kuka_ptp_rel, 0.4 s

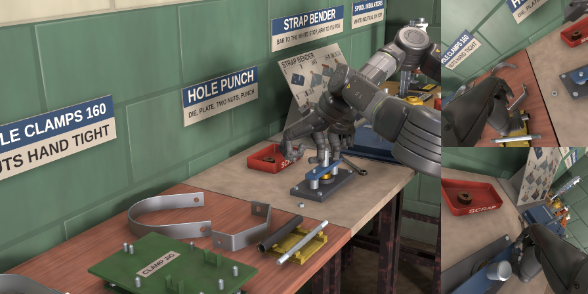R joints 125 11 -119 90 -84 100 -34, 519 -109 57, 0 -1 -100, 23 -97 1, 4, tips 16 33 106, 18 60 108, 6 44 63, -10 41 57, -21 41 52. L joints 128 48 -102 109 79 -75 63, 536 191 152, 0 0 -100, -100 0 0, 14, tips 18 -26 106, 17 -67 107, 6 -44 75, -10 -40 66, -21 -39 60. Torso joints 191. Base. Camera 247 1334 606, 37 -87 -33, -92 -38 -4

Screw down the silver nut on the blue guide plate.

R: PTP_REL {A1 0.00, A2 0.03, A3 0.12, A4 0.12, A5 0.02, A6 -0.08, A7 0.56}
R: GRIP(0.0)
R: SET_little({little_x -0.3, little_y 0.9, little_z -0.6})
L: PTP_REL {A1 0.01, A2 0.08, A3 0.00, A4 0.06, A5 0.00, A6 0.01, A7 -0.01}
